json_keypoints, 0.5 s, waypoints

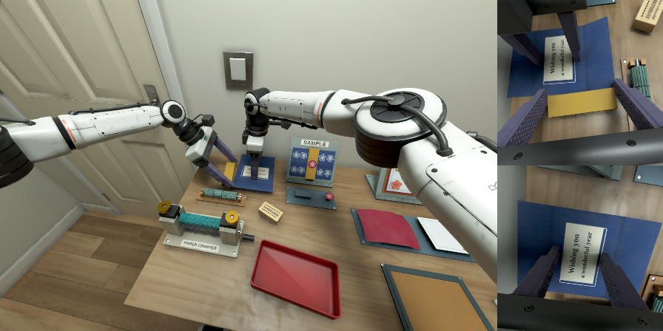R 590 -13 13, 0 0 -100, -99 14 0, 64. L 557 72 36, 0 -57 -82, -100 5 -4, 103. Base. Head 1 44. Camera 151 3 454, 72 2 -69, 2 -100 0
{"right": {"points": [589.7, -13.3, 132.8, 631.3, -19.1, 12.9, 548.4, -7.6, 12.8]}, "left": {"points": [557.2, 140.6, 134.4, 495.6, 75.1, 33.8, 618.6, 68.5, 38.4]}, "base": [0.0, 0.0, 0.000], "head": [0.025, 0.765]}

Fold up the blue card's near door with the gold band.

{"right": {"points": [589.3, -13.0, 124.9, 630.9, -18.7, 5.0, 548.1, -6.6, 4.9]}, "left": {"points": [576.3, 140.7, 155.8, 517.8, 72.8, 56.6, 635.6, 67.5, 60.9]}, "base": [-0.1, 0.0, 0.000], "head": [0.023, 0.765]}
